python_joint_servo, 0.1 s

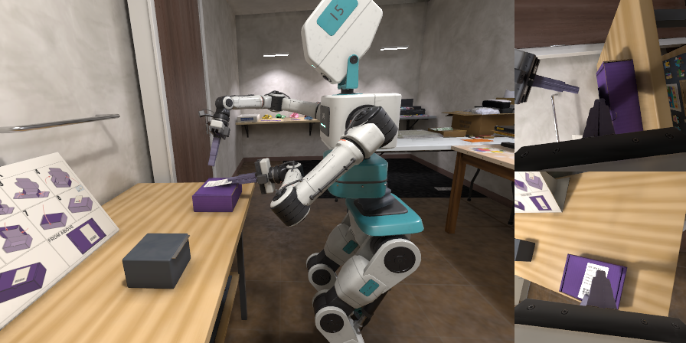R joints 103 30 -98 79 108 -66 47, 589 -71 944, 20 37 -91, 5 -93 -37, 0. L joints 50 19 -92 118 -30 -88 -3, 501 -26 881, 97 -20 -17, -17 0 -98, 0. Torso joints 285. Base. Camera 302 1004 1206, 9 -96 -27, -100 -8 -4
right.servo_j([1.803, 0.519, -1.715, 1.375, 1.877, -1.159, 0.812])
right.gripper.move(0.000)
left.servo_j([0.881, 0.336, -1.613, 2.064, -0.525, -1.528, -0.049])
left.gripper.move(0.000)
torso.move(0.285)
base.move(0.000, 0.000, 0.000)

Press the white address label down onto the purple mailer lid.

right.servo_j([1.801, 0.517, -1.715, 1.375, 1.876, -1.158, 0.813])
left.servo_j([0.880, 0.340, -1.613, 2.066, -0.526, -1.523, -0.045])
